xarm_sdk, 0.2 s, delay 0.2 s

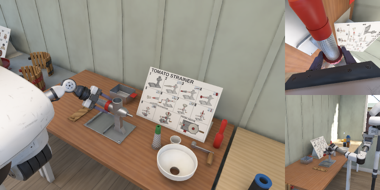R 727 120 151, 52 -62 -59, 75 0 66, 58. Base. Camera 78 -457 814, 71 41 -57, 52 -85 4
arm.set_servo_cartesian([727.2, 119.8, 151.0, 131.9, 27.6, 62.3])
arm.set_gripper_position(447)
base.move(0.0, 0.0, 0.0)

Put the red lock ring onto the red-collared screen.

arm.set_servo_cartesian([726.9, 119.0, 150.1, 115.9, 19.2, 56.0])
arm.set_gripper_position(370)
base.move(0.0, -0.1, 0.0)
